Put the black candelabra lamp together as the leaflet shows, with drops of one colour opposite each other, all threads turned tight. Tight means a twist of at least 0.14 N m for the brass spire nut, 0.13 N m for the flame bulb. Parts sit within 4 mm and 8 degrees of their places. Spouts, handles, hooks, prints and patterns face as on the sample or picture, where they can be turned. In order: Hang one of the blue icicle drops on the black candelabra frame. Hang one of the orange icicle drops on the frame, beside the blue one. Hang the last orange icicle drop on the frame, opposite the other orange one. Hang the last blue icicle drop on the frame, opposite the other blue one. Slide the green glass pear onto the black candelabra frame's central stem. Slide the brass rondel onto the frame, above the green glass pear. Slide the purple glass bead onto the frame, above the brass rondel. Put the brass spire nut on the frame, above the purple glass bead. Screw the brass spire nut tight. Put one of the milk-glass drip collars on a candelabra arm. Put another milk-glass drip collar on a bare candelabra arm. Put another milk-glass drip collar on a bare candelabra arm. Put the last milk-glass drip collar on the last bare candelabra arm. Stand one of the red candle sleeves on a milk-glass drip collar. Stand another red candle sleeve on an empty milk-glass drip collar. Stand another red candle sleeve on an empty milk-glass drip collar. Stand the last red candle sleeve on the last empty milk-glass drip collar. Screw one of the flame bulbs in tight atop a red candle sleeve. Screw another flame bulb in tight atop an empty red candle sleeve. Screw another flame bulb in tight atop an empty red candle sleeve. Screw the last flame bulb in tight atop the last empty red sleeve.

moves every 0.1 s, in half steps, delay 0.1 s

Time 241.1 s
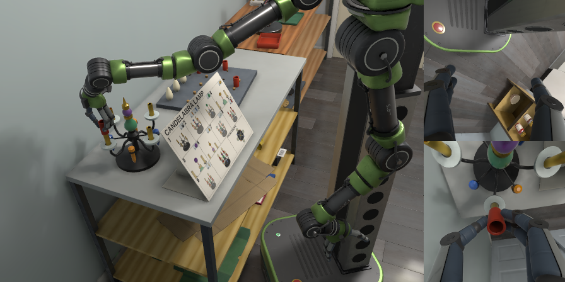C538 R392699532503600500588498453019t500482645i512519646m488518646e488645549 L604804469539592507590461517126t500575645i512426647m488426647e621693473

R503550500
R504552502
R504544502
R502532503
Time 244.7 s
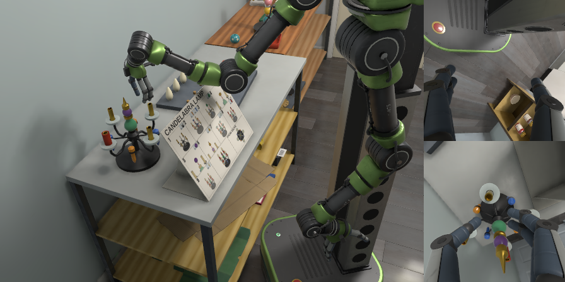C538 R425694571501600500566499425046t500468645i512531646m488531646e512678568 L604804469539592507590461517126t500575645i512426647m488426647e621693473

R593538608500530500500
R594538607500530500500
R593538605500530500500
R593536605502528499500
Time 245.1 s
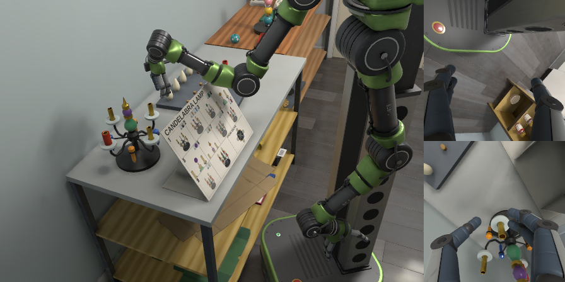C538 R440700589501600499552499414046t500468645i512531646m488531646e524686575 L604804469539592507590461517126t500575645i512426647m488426647e621693473

R593536605502528499500
R593536605502528499500
R593536605503530500500
R593536605503530500500
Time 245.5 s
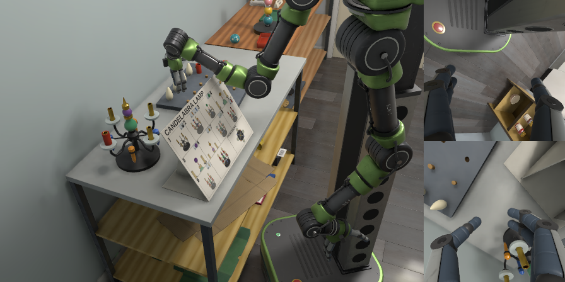C538 R454706605501600499539499408046t500468645i512531646m488531646e536692580 L604804469539592507590461517126t500575645i512426647m488426647e621693473

R594538607501530502500
R594538607500528500500
R593538605500528500500
R593536605502528499500
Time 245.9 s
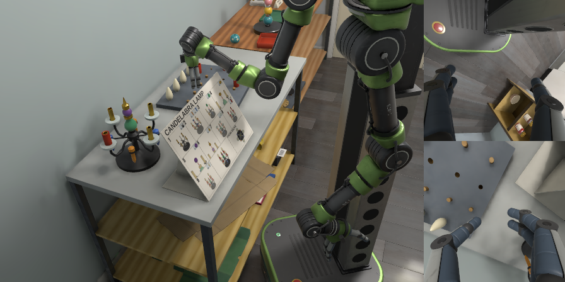C538 R469712622500600499522499403046t500468645i512531646m488531646e547695583 L604804469539592507590461517126t500575645i512426647m488426647e621693473

R593536605503530500500
R594536604502530499500
R593536605503530500500
R593536605502528499500
